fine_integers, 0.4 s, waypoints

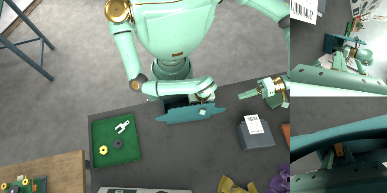R 435 37 46, -1 0 -100, -7 -100 0, 34. L 479 201 155, -2 -91 -42, -3 -42 91, 0. Base. Camera 737 -169 941, -42 -5 -91, 18 97 -14
43456,3659,4594,31360,-1100,-88,3415,47861,20063,15459,20044,-436,-67,0,0,0,0

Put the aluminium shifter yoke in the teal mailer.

42574,-1661,10005,31336,-1101,-146,3415,47868,20079,15445,20050,-434,-67,2,-9,-3,-1
